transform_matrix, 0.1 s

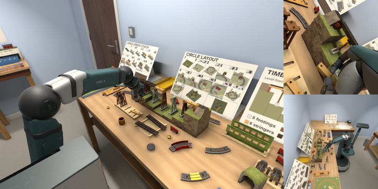R 206 -515 83, -10 -4 -99, 40 -92 0, 3, tips 18 33 107, 18 57 108, 7 45 64. Base. Camera -384 -57 562, 67 -54 -51, -65 -76 -7
matrix: 0.913 0.396 -0.103 0.206 0.394 -0.918 -0.043 -0.515 -0.111 -0.001 -0.994 0.083; gripper: 0.003; thumb: 0.018 0.033 0.107; index: 0.018 0.057 0.108; middle: 0.007 0.045 0.064
base: 0.000 0.000 0.000

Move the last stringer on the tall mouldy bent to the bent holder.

matrix: 0.877 0.470 -0.095 0.249 0.468 -0.883 -0.050 -0.494 -0.107 -0.001 -0.994 0.051; gripper: 0.000; thumb: 0.018 0.035 0.104; index: 0.019 0.052 0.105
